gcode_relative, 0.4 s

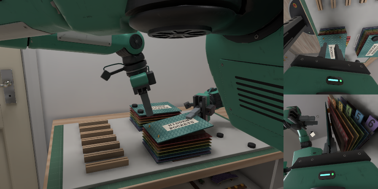R 452 -36 949, -50 86 -13, -1 -16 -99, 3. L 435 129 1003, -9 -29 -95, 95 -30 1, 27. Base. Camera -116 355 1211, 91 -33 -26, -34 -94 2

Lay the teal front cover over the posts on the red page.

T1 G91 G1 X0.1 Y-0.3 Z0.0 A0.2 B-0.4 C0.1 S12.6
